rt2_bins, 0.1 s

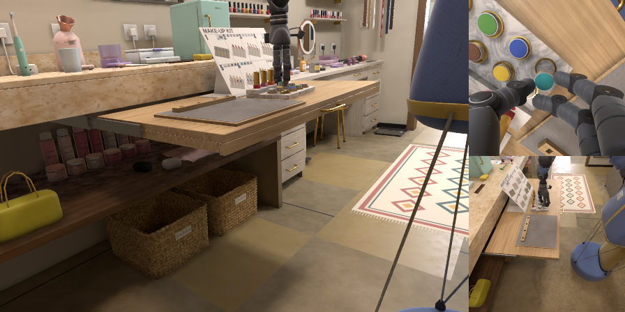R 676 -139 882, 2 -2 -100, -73 68 -3, 10, tips 0 -28 179, 15 18 178, -15 -9 162. Base. Camera -42 780 987, 69 -65 -31, -70 -71 -7

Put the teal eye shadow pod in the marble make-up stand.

0 126 126 124 127 129 125 255 128 128 128 128 128 128 128 128 128 128 128 128
